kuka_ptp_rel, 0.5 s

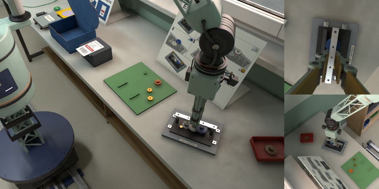R joints -33 55 87 0 38 8, 764 487 82, 0 0 -100, 43 -90 0, 15. Torso joints 159. Camera 1051 0 757, -53 44 -72, 64 77 0

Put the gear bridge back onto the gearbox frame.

PTP_REL {A1 0.02, A2 0.69, A3 0.09, A4 0.01, A5 -0.78, A6 -0.03}
GRIP(10.1)
